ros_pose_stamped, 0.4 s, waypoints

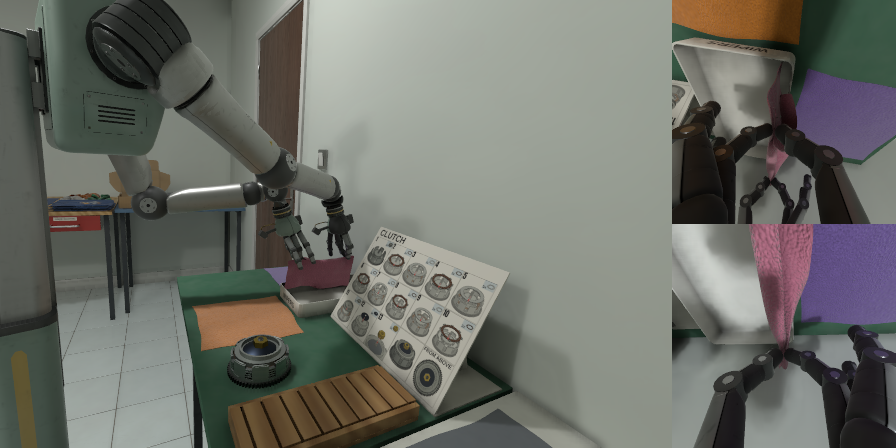R 733 -72 125, 26 -16 -95, 27 96 -9, 0, tips 0 -10 144, 23 78 145, 0 8 145, -23 77 145. L 558 -16 125, 27 -16 -95, 22 97 -10, 1, tips 0 -1 143, 23 -78 145, 0 -20 145, -23 -77 145. Base. Camera -93 -880 458, 68 71 -19, 73 -68 7
right_pose: {position: {x: 0.7326, y: -0.0720, z: 0.1252}, orientation: {x: 0.127, y: 0.980, z: -0.066, w: 0.141}}
right_gripper: {position: 0.0000}
right_thumb: {thumb_x: 0.0000, thumb_y: -0.0101, thumb_z: 0.1443}
right_index: {index_x: 0.0230, index_y: 0.0779, index_z: 0.1447}
right_middle: {middle_x: 0.0000, middle_y: 0.0076, middle_z: 0.1454}
right_ring: {ring_x: -0.0230, ring_y: 0.0774, ring_z: 0.1451}
left_pose: {position: {x: 0.5584, y: -0.0161, z: 0.1248}, orientation: {x: 0.102, y: 0.982, z: -0.067, w: 0.147}}
left_gripper: {position: 0.0011}
left_thumb: {thumb_x: 0.0000, thumb_y: -0.0011, thumb_z: 0.1430}
left_index: {index_x: 0.0230, index_y: -0.0776, index_z: 0.1449}
left_middle: {middle_x: 0.0000, middle_y: -0.0199, middle_z: 0.1455}
left_ring: {ring_x: -0.0230, ring_y: -0.0774, ring_z: 0.1451}
base: {forward: 0.0000, left: 0.0000, turn_left: 0.000}

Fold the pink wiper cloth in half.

right_pose: {position: {x: 0.7345, y: -0.0751, z: 0.1145}, orientation: {x: 0.129, y: 0.980, z: -0.055, w: 0.143}}
right_thumb: {thumb_x: 0.0000, thumb_y: -0.0047, thumb_z: 0.1420}
right_index: {index_x: 0.0230, index_y: 0.0781, index_z: 0.1452}
right_middle: {middle_x: 0.0000, middle_y: -0.0013, middle_z: 0.1415}
left_pose: {position: {x: 0.5609, y: -0.0189, z: 0.1146}, orientation: {x: 0.102, y: 0.982, z: -0.066, w: 0.145}}
left_gripper: {position: 0.0000}
left_thumb: {thumb_x: 0.0000, thumb_y: -0.0057, thumb_z: 0.1403}
left_index: {index_x: 0.0230, index_y: -0.0780, index_z: 0.1448}
left_middle: {middle_x: 0.0000, middle_y: -0.0121, middle_z: 0.1432}
left_ring: {ring_x: -0.0230, ring_y: -0.0781, ring_z: 0.1451}
